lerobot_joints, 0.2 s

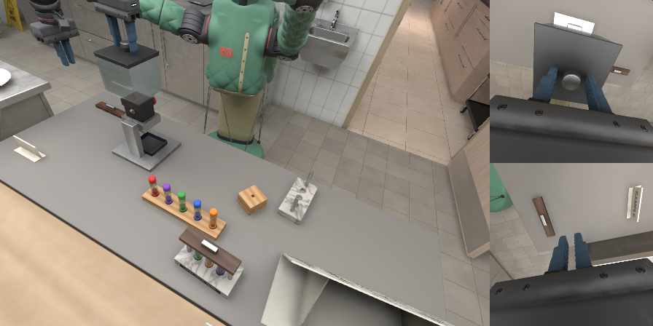R joints 138 66 -124 107 -70 95 -39, 681 -464 271, 0 0 -100, 97 -25 0, 12. L joints 125 6 -100 77 -55 92 53, 740 -195 396, 0 -1 -100, -26 -97 1, 46. Torso joints 487. Base. Camera 1384 248 687, -71 -7 -70, -21 97 12
{"right_j1.pos": 138.4, "right_j2.pos": 66.1, "right_j3.pos": -124.2, "right_j4.pos": 107.1, "right_j5.pos": -70.1, "right_j6.pos": 95.2, "right_j7.pos": -39.0, "right_grip.pos": 11, "left_j1.pos": 125.3, "left_j2.pos": 6.1, "left_j3.pos": -100.1, "left_j4.pos": 76.6, "left_j5.pos": -54.8, "left_j6.pos": 92.3, "left_j7.pos": 53.2, "left_grip.pos": 42, "t1.pos": 487.3, "forward.pos": 0.0, "left.pos": 0.0, "turn_left.pos": 0.0}

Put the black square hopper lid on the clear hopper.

{"right_j1.pos": 138.4, "right_j2.pos": 66.1, "right_j3.pos": -124.2, "right_j4.pos": 107.1, "right_j5.pos": -70.1, "right_j6.pos": 95.2, "right_j7.pos": -39.0, "right_grip.pos": 11, "left_j1.pos": 125.9, "left_j2.pos": 5.8, "left_j3.pos": -99.6, "left_j4.pos": 75.2, "left_j5.pos": -54.3, "left_j6.pos": 93.6, "left_j7.pos": 52.7, "left_grip.pos": 42, "t1.pos": 487.4, "forward.pos": 0.0, "left.pos": -0.1, "turn_left.pos": 0.0}
